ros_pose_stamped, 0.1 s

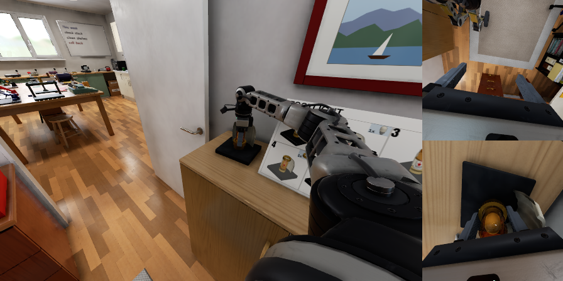R 420 -581 63, 1 0 -100, 57 -82 1, 59. L 226 335 408, 0 0 -100, 0 100 0, 110. Base. Head -46 30. Camera 104 -65 402, 60 -62 -50, -72 -70 0
right_pose: {position: {x: 0.4204, y: -0.5814, z: 0.0631}, orientation: {x: 0.955, y: 0.298, z: 0.005, w: 0.002}}
right_gripper: {position: 0.0586}
left_pose: {position: {x: 0.2263, y: 0.3354, z: 0.4083}, orientation: {x: 0.000, y: 1.000, z: 0.000, w: 0.000}}
left_gripper: {position: 0.1100}
base: {forward: 0.0000, left: 0.0000, turn_left: 0.000}
head: {pan: -0.800, tilt: 0.524}

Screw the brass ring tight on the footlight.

right_pose: {position: {x: 0.4183, y: -0.5821, z: 0.0631}, orientation: {x: 0.998, y: 0.058, z: 0.003, w: 0.000}}
right_gripper: {position: 0.0447}
left_pose: {position: {x: 0.2256, y: 0.3354, z: 0.4084}, orientation: {x: 0.000, y: 1.000, z: 0.000, w: 0.000}}
base: {forward: -0.0001, left: 0.0000, turn_left: 0.000}
